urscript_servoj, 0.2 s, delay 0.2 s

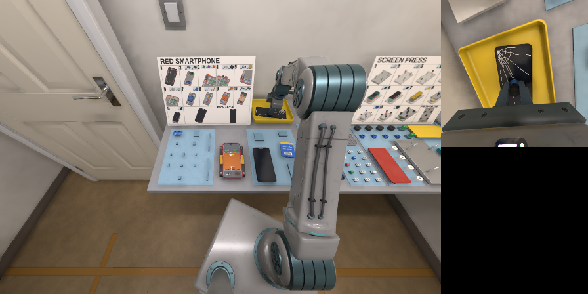R joints -26 38 -10 83 7 47 -92, 658 203 20, 22 5 -97, -94 -27 -22, 19. Torso joints 405. Base. Head 26 55. Camera -13 182 552, 52 25 -82, 44 -90 0
servoj([-0.4501, 0.6614, -0.1786, 1.4424, 0.1273, 0.8254, -1.6027])
rq_move(211)
set_torso([0.405])
set_base([0.000, 0.000, 0.0000])
set_head([0.4517, 0.9586])

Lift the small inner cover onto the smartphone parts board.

servoj([-0.4308, 0.7252, -0.1702, 1.2758, 0.1231, 1.0613, -1.5951])
rq_move(255)
set_base([0.000, 0.000, -0.0002])
